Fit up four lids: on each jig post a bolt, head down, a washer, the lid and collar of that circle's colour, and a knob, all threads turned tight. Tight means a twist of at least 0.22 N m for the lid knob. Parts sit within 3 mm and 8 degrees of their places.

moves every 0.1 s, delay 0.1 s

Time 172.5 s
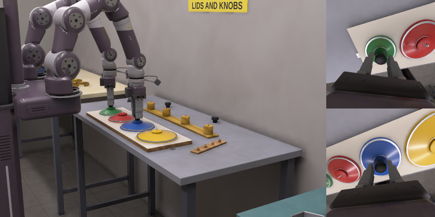C514 R473616682500600500539500408040e447497661 L438616742499600500509500400040e405499730

R500500499
hold
hold
R499500500500504500500 L499500500500504500500
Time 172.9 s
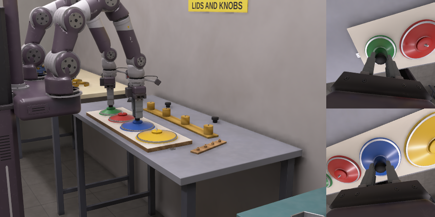C514 R473616681500600500539500408031e447497661 L438616741499600500509500400031e405499730

R499501500500523500492 L499500500500523500492
R499502500500543500500 L499501500500543500500
R499502500501552500500 L499502500500552500500
R499503500501554500500 L499502500500553500500
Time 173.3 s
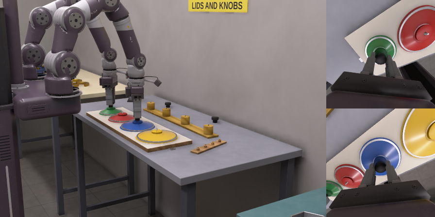C514 R473616681500600499506499400031e447497661 L438616741499600500475500403031e406499730

R500503500500555500500 L499503500500554500500
R500503500500554500500 L499503500500554500500
R500503500500554500500 L499503500500554500500
R500503500500554500500 L499503500501554500500
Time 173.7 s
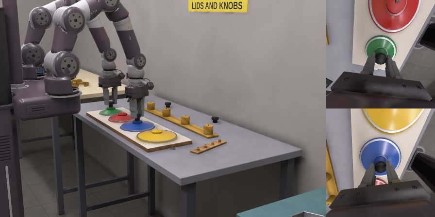C514 R473616681500600500431500428031e447498661 L438616741500600500412500452031e406499730

R500503500500555500500 L499503500501554501500
R500503500500554500500 L499503500500554501500
R500503499500554500500 L499503500500554501500
R501503499500555499500 L499503500501554500500
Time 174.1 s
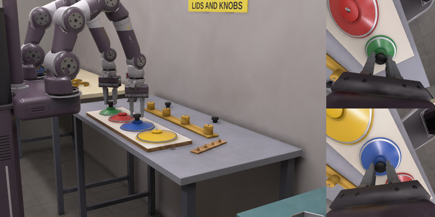C514 R473616682499600500400499501031e447498661 L438616741500600500405500532031e406499730

R501503499499554500500 L499503500501554500500
R501503499499554500500 L500503500500554501500
R500503499499555499500 L500502500500554501500
R500503499499554499500 L500502500501553500500
